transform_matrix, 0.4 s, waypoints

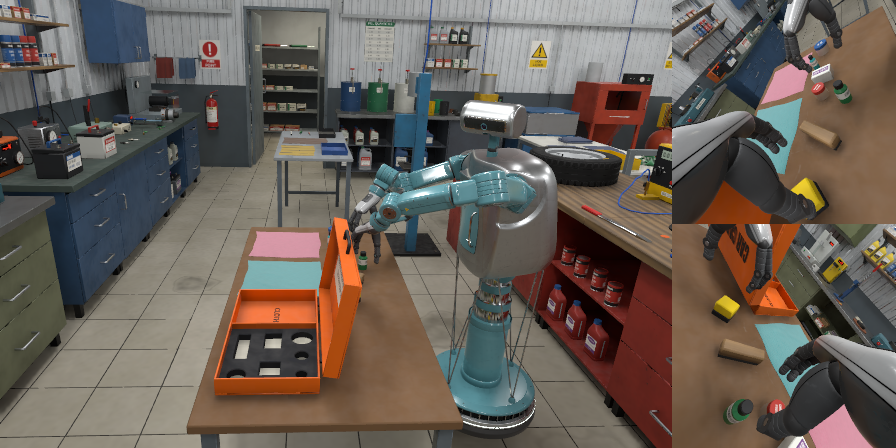R 547 41 958, 0 0 -100, 87 50 0, 59, tips 15 10 125, 21 84 126, 4 84 125. L 566 278 960, 1 -1 -100, -68 73 -1, 76, tips 15 -1 125, 21 -92 126, 4 -93 125. Base. Camera 738 1695 1580, -5 -94 -34, -100 4 3
right matrix: -0.498 0.867 0.002 0.547 0.867 0.498 0.003 0.041 0.002 0.004 -1.000 0.958; gripper: 0.059; thumb: 0.015 0.010 0.125; index: 0.021 0.084 0.126; middle: 0.004 0.084 0.125
left matrix: -0.732 -0.682 0.006 0.566 -0.682 0.732 -0.006 0.278 0.000 -0.008 -1.000 0.960; gripper: 0.076; thumb: 0.015 -0.001 0.125; index: 0.021 -0.092 0.126; middle: 0.004 -0.093 0.125
base: 0.000 0.000 0.000

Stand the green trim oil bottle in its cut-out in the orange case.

right matrix: -0.498 0.867 0.002 0.546 0.867 0.498 0.003 0.044 0.002 0.003 -1.000 0.917; gripper: 0.054; thumb: 0.015 0.010 0.124; index: 0.021 0.083 0.125; middle: 0.004 0.081 0.125
left matrix: -0.731 -0.683 0.008 0.593 -0.683 0.731 -0.007 0.293 -0.001 -0.010 -1.000 0.922; gripper: 0.068; thumb: 0.015 -0.005 0.125; index: 0.021 -0.087 0.126; middle: 0.004 -0.088 0.125
